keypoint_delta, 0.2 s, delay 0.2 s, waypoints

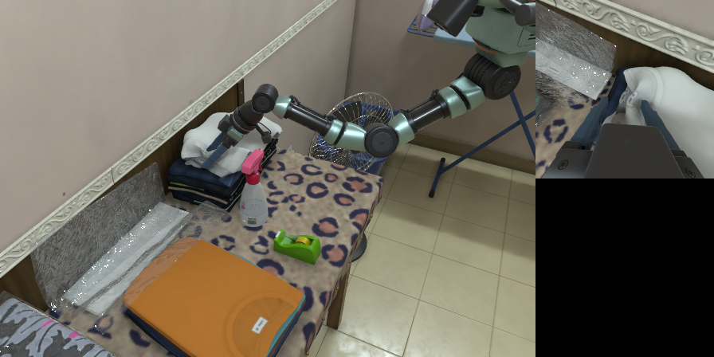R -160 729 1019, -64 77 6, 8 -2 100, 61. Camera 876, 0 62 78, 100 0 0

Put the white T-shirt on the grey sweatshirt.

R499484496501501479503503517
